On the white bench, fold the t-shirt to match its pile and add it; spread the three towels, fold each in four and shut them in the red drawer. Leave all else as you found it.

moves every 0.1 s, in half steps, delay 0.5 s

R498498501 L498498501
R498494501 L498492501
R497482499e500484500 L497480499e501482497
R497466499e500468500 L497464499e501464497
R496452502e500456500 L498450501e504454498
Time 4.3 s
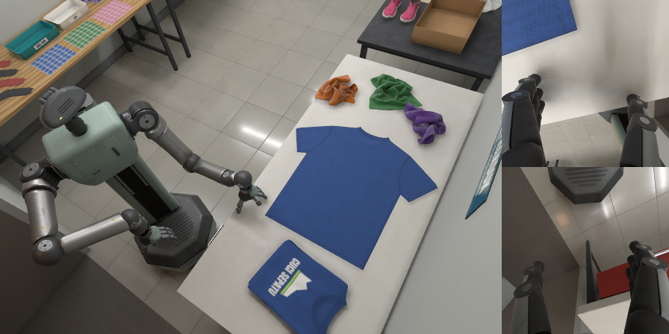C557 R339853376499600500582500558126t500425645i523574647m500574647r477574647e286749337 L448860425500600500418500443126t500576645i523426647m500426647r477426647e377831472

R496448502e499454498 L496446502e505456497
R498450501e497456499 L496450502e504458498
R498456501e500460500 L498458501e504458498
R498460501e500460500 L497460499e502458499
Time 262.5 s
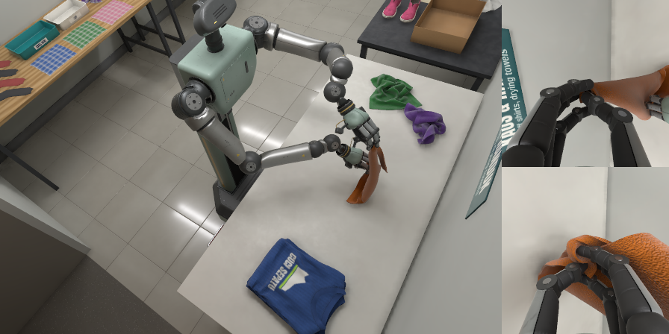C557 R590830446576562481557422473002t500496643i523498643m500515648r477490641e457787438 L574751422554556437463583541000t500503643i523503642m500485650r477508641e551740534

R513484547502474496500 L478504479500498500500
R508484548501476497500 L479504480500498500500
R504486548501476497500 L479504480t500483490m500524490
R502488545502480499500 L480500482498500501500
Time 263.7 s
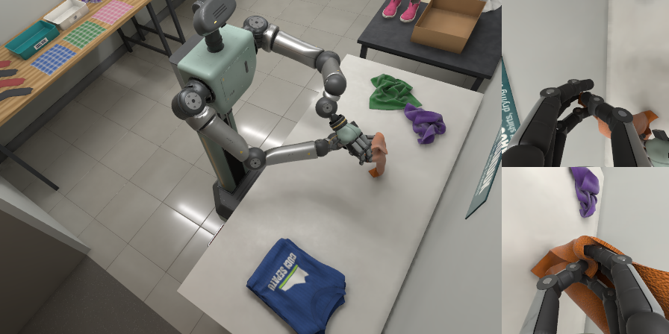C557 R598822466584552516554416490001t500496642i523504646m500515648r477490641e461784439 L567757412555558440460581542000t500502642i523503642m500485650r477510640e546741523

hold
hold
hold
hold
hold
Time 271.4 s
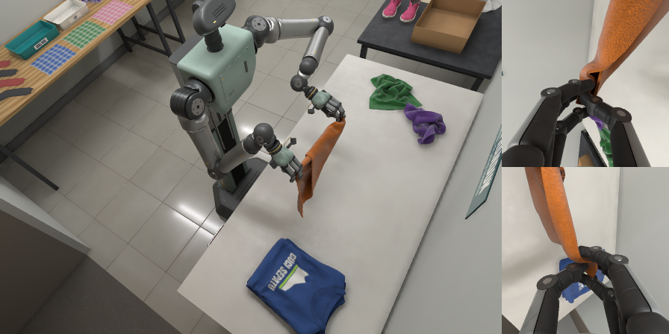C557 R504787415547580463565441453001t500496642i523497643m500515648r477490641e417808444 L559788489573545449462589525000t500500642i523503642m500483651r477510640e550750595

hold
hold
hold
hold
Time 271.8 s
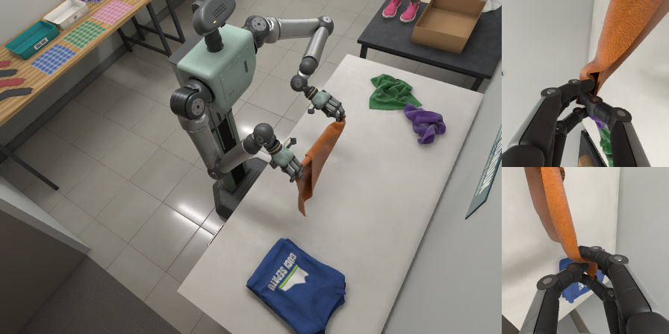C557 R504787415547580463565441453001t500496642i523497643m500515648r477490641e417808444 L559788489573545449462589525000t500500642i523503642m500483651r477510640e550750595

hold
hold
hold
hold
hold
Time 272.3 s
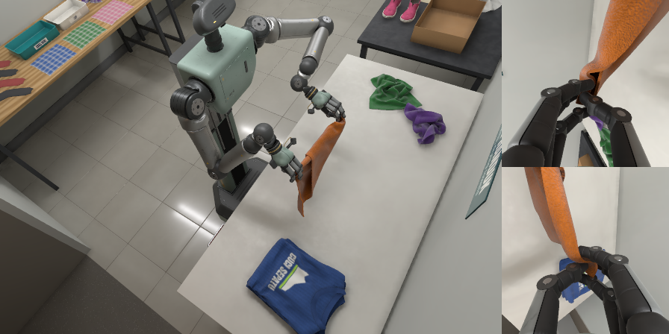C557 R504787415547580463565441453001t500496642i523497643m500515648r477490641e417808444 L559788489573545449462589525000t500500642i523503642m500483651r477510640e550750595

hold
hold
hold
hold
hold
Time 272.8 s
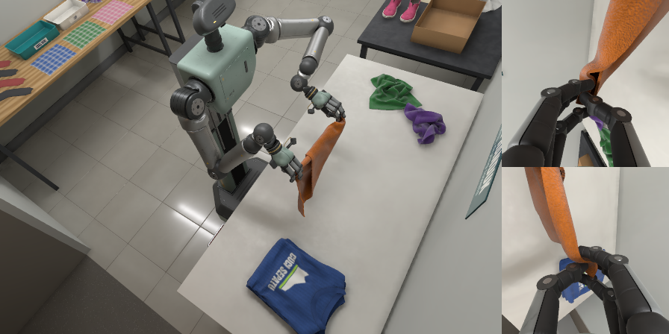C557 R504787415547580463565441453001t500496642i523497643m500515648r477490641e417808444 L559788489573545449462589525000t500500642i523503642m500483651r477510640e550750595

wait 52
R528498484 L519498489501498502500
R558500465 L542500476502496503500
R573502455r500499499 L553502468505496504500
R579504453 L557502466505498504500e509496474
R579504453501498497500 L555502467503496505500e516484474
R578504454 L555502470504496502500
R573508458499498498500 L548508472505496504500
R571510459498498497500 L547508473506496505500
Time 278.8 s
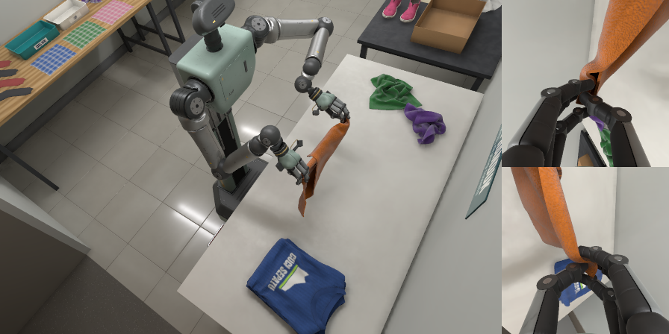C557 R514787409546581463565441453001t500496642i523497643m500515648r477490641e426805442 L567788485573548451460588526000t500500642i523503642m500483651r477510640e550753592

R566514462 L545510474505496507500
R558518468501498497500 L539512478505494507500
R543520478501496497500 L529516485506494505500e506502467
R527524486 L517520493506496505500e504500473
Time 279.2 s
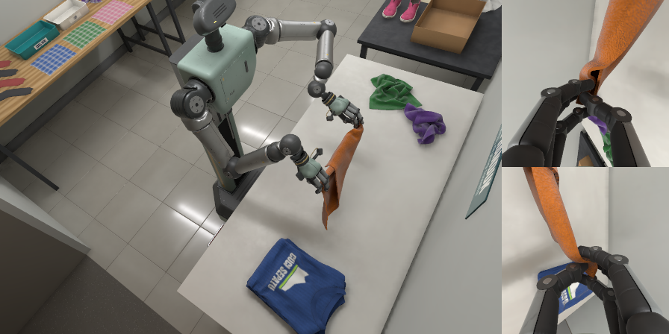C557 R534789398547580464566441453001t500496642i523497643m500515648r477489641e438800440 L581790478573552456456585528000t500500642i523503642m500483650r477510640e552750587

R509530496501498502500 L504528502507496507500
R496540508503500505500 L492538510507498510500
R481554515506500508500 L482552517507500510500
R473566521507500510500 L473566524507500510500
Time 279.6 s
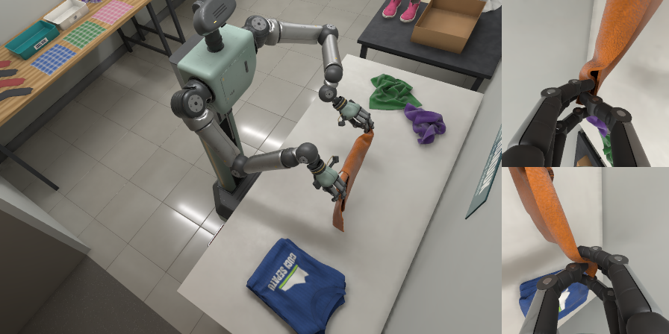C557 R545793392549580465566440454001t500496642i523497643m500515648r477489641e445796439 L589794474572557460451582529000t500500642i523503642m500483650r477510640e553752580

R466570525510498510500 L466568525505502511500e491514516
R463564528510498510500 L462564529505502511500e492510517
R457552532506500508500 L458550534507502510500
R450542537505500507500 L448542538507502510500
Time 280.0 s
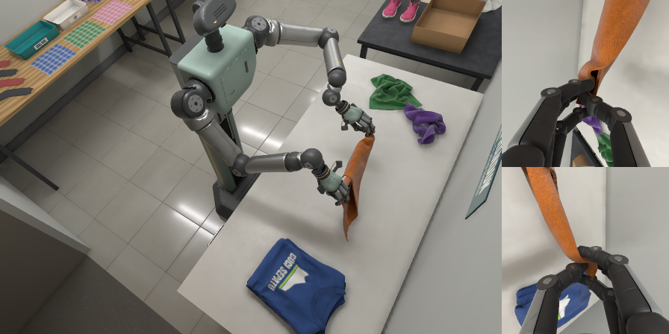C557 R545804394545583467568444453001t500496643i523497643m500515648r477489641e444797441 L588805476568564464445576533000t500500642i523503642m500484650r477510640e553754578

R441538541505500507500 L442536542506502508500
R437532543505500507500 L438532545506502508500
R447532539505500507500 L445530540506502508500e495506521
R458536531506500508500 L455532531504502509500
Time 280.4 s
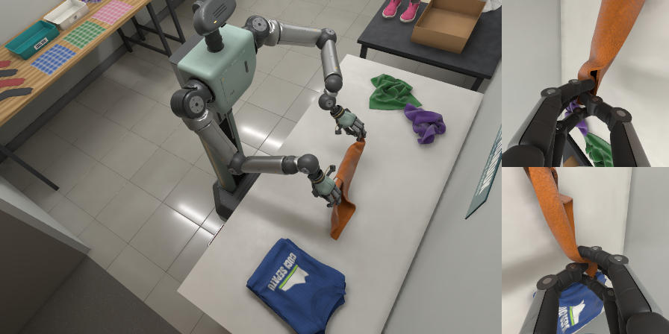C557 R536818400539588472572452451001t500496643i523497643m500515648r477489641e437802446 L579818483562571467439570537000t500500642i523503642m500484650r477510640e551757582

R477540516505500507500 L477536516505500507500
R492542503503500505500 L493542505503500505500
R502546496 L502544499502500503500
R510546493501498502500 L507544495502500503500
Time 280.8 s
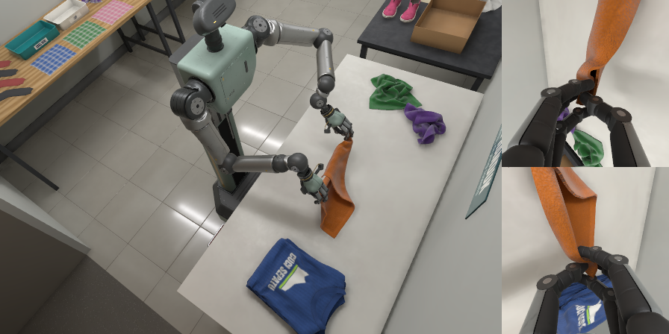C557 R526824408536590475574456449001t500496643i523497643m500515648r477489641e426807451 L568825491557575468436566540000t500501642i523503642m500484650r477510640e548760588

R513548491502498503500 L509544492
R517546486 L515542490501500502500
R524546481 L520544486503500501500e504506478
R528544481503500501500 L522542483501500502500
